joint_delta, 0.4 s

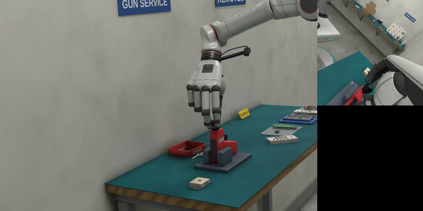R joints 12 28 81 -6 113 -163, 583 -1 934, -1 0 -100, -34 94 0, 34, tips 21 39 176, 33 94 178, 8 95 178, -14 57 94, -31 55 85. Torso joints 405. Base. Camera -253 1314 1305, 62 -76 -20, -78 -62 -7

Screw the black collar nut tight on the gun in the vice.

R500500500499500501490t500506500i500495500m500493500l500500500
